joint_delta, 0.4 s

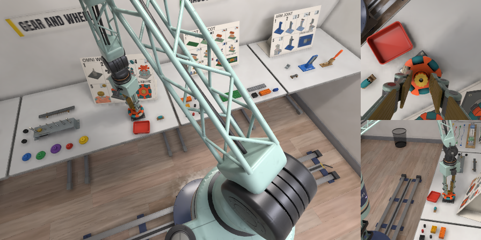R joints -23 54 113 1 13 71, 679 272 91, 0 0 -100, 76 65 0, 39. Torso joints 256. Camera 43 189 919, 48 -16 -87, -32 -95 0

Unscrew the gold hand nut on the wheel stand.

R500500500498500891500
